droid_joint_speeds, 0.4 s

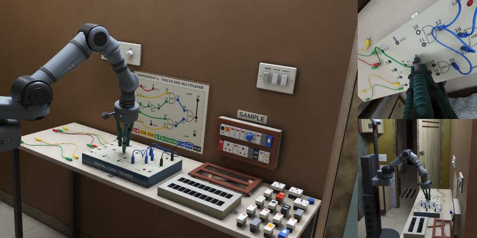R joints 53 -36 44 102 17 34 -58, 575 -189 91, 18 17 -97, 20 -97 -13, 21. Torso joints 773. Base. Camera -688 -1132 682, 84 46 -28, 49 -87 7

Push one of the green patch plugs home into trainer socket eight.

[-0.46, 0.29, 0.05, -0.31, -1.04, 0.53, 0.79, 0.84, 0.000, 0.000, 0.000, 0.000]
